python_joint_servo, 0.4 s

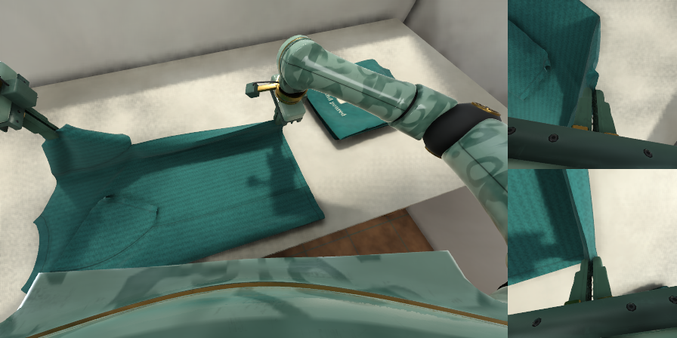R joints 71 26 -70 97 90 -109 -6, 533 -92 875, 23 7 -97, 94 25 24, 4. L joints 50 71 -30 113 126 -131 5, 434 410 977, 7 2 -100, 96 25 7, 4. Torso joints 296. Base. Camera 147 -3 1311, 46 -2 -89, -5 -100 0
right.servo_j([1.236, 0.454, -1.229, 1.695, 1.570, -1.898, -0.108])
right.gripper.move(0.004)
left.servo_j([0.873, 1.242, -0.522, 1.974, 2.201, -2.289, 0.080])
left.gripper.move(0.004)
torso.move(0.296)
base.move(0.000, 0.000, 0.000)

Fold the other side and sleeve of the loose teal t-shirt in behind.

right.servo_j([1.211, 0.505, -1.235, 1.811, 1.522, -1.887, -0.054])
right.gripper.move(0.001)
left.servo_j([0.779, 1.383, -0.478, 2.134, 2.217, -2.154, 0.083])
left.gripper.move(0.001)
